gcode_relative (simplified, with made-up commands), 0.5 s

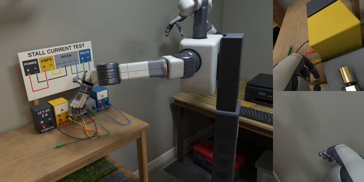R 327 -446 371, 0 0 -100, 100 0 0, 96, tips 15 -12 123, 21 106 124, 4 106 125, -13 107 122, -28 104 102. L 626 341 37, 7 -10 -99, -16 -98 9, 4, tips 12 -33 105, 18 -60 109, 6 -45 63, -10 -43 56, -22 -42 51. Base. Camera -217 1257 614, 43 -83 -35, -90 -44 -6

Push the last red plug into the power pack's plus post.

T2 G91 G1 X-19.2 Y6.7 Z24.4 A0.6 B-0.6 C-12.8 S10.7
T2 M100 (thumb) 4.6 -0.1 0.8
T2 M100 (index) -0.7 -1.9 0.3
T2 M100 (middle) 0.0 1.3 8.6
T2 M100 (ring) 0.2 1.6 6.6
T2 M100 (little) 0.8 1.7 4.0
M100 (base) -0.2 0.1 0.0
